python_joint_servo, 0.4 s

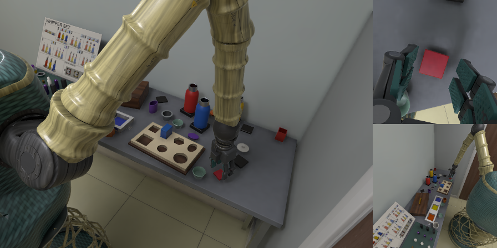R joints 152 23 -28 131 -33 -5 24, 504 -517 55, 16 -8 -98, -45 -89 0, 56. Torso joints 635. Base. Camera -137 -627 765, 71 32 -63, 48 -87 10
arm.servo_j([2.658, 0.395, -0.494, 2.280, -0.578, -0.087, 0.412])
arm.gripper.move(0.056)
torso.move(0.635)
base.move(0.000, 0.000, 0.000)

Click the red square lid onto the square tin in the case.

arm.servo_j([2.592, 0.397, -0.487, 2.273, -0.572, -0.028, 0.415])
